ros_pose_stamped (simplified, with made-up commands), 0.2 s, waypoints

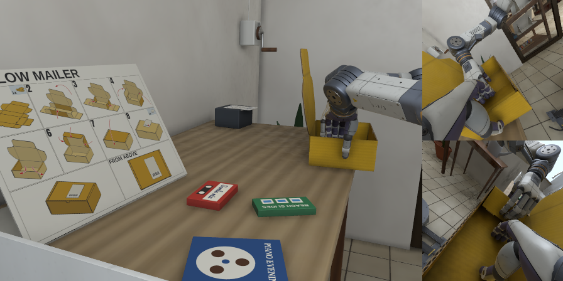R 575 -33 797, 1 1 -100, -7 100 1, 70, tips 15 3 124, 21 88 125, 4 89 125, -12 90 121, -27 89 109. L 548 96 833, 2 -20 -98, -9 97 -21, 59, tips 15 -14 124, 21 -87 125, 4 -90 125, -13 -82 121, -27 -80 109. Base. Camera 483 1091 1079, 40 -89 -24, -91 -41 0
right_pose: {position: {x: 0.5753, y: -0.0330, z: 0.7965}, orientation: {x: -0.035, y: 0.999, z: 0.004, w: 0.003}}
right_gripper: {position: 0.0697}
right_thumb: {thumb_x: 0.0152, thumb_y: 0.0033, thumb_z: 0.1238}
right_index: {index_x: 0.0210, index_y: 0.0875, index_z: 0.1251}
right_middle: {middle_x: 0.0039, middle_y: 0.0886, middle_z: 0.1247}
right_ring: {ring_x: -0.0124, ring_y: 0.0897, ring_z: 0.1215}
right_little: {little_x: -0.0271, little_y: 0.0888, little_z: 0.1093}
left_pose: {position: {x: 0.5475, y: 0.0965, z: 0.8325}, orientation: {x: -0.047, y: 0.994, z: -0.103, w: 0.005}}
left_gripper: {position: 0.0593}
left_thumb: {thumb_x: 0.0154, thumb_y: -0.0139, thumb_z: 0.1241}
left_index: {index_x: 0.0212, index_y: -0.0870, index_z: 0.1251}
left_middle: {middle_x: 0.0040, middle_y: -0.0895, middle_z: 0.1251}
left_ring: {ring_x: -0.0126, ring_y: -0.0817, ring_z: 0.1214}
left_little: {little_x: -0.0273, little_y: -0.0802, little_z: 0.1093}
base: {forward: 0.0000, left: 0.0000, turn_left: 0.000}

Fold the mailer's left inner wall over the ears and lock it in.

right_pose: {position: {x: 0.5748, y: -0.0341, z: 0.7854}, orientation: {x: -0.036, y: 0.999, z: 0.001, w: -0.001}}
right_gripper: {position: 0.0688}
right_thumb: {thumb_x: 0.0152, thumb_y: 0.0062, thumb_z: 0.1244}
right_index: {index_x: 0.0211, index_y: 0.0885, index_z: 0.1251}
right_middle: {middle_x: 0.0039, middle_y: 0.0894, middle_z: 0.1248}
right_ring: {ring_x: -0.0124, ring_y: 0.0898, ring_z: 0.1214}
right_little: {little_x: -0.0279, little_y: 0.0914, little_z: 0.1081}
left_pose: {position: {x: 0.5519, y: 0.0997, z: 0.8234}, orientation: {x: -0.048, y: 0.997, z: -0.068, w: 0.000}}
left_gripper: {position: 0.0560}
left_thumb: {thumb_x: 0.0154, thumb_y: -0.0179, thumb_z: 0.1241}
left_index: {index_x: 0.0217, index_y: -0.0865, index_z: 0.1252}
left_middle: {middle_x: 0.0040, middle_y: -0.0901, middle_z: 0.1252}
left_ring: {ring_x: -0.0117, ring_y: -0.0825, ring_z: 0.1215}
left_little: {little_x: -0.0273, little_y: -0.0762, little_z: 0.1093}
